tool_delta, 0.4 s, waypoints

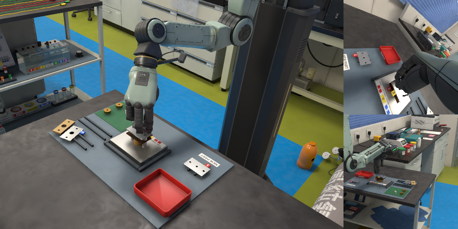R -34 539 736, 0 100 0, -14 0 -99, 2, tips 20 45 148, 31 63 150, 8 67 149, -13 49 71. Base. Camera 641, 4 56 83, 100 -8 0

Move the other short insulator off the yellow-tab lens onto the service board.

R493493462500500500498t501507498i499498499m500496499r500501497 B500500500
